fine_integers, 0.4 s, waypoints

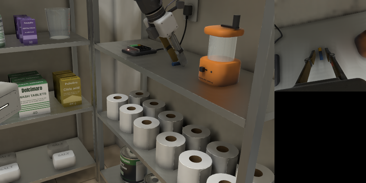R 517 583 23, 39 36 -85, 72 -70 3, 40. Camera 643 -407 280, -25 90 -36, 96 27 1
51700,58284,2320,-26260,-11230,-7681,3997

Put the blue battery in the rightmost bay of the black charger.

51704,58282,2320,-26258,-11227,-7692,898
